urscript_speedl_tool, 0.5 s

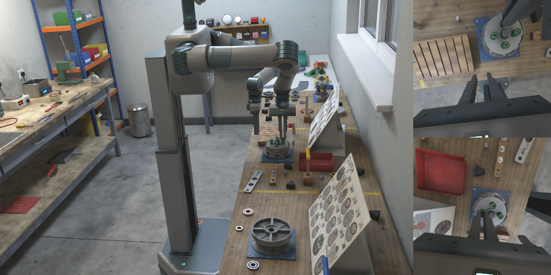R 311 840 1864, 0 100 0, -98 0 21, 9. L 190 845 1971, 0 100 -1, -20 -1 -98, 29. Base. Camera 953, -4 40 92, 100 10 0

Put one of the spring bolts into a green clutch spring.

speedl(in_tool([-0.002, 0.001, 0.000, 0.00, 0.00, 2.13]), a=5) # right
rq_move(255) # right
speedl(in_tool([0.000, 0.000, 0.000, 0.00, 0.00, 0.00]), a=5) # left
rq_move(196) # left
set_base([0.000, 0.000, 0.000])
